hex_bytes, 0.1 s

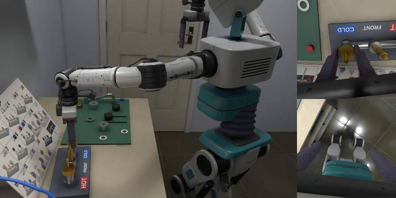R 243 323 1299, 0 100 0, 86 0 51, 128. L -257 600 808, 0 100 0, 27 0 -96, 39. Base. Camera 685, 3 45 89, 100 -6 0

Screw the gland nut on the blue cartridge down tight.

8008008008008008000008028048037FF80480E9B8800800800
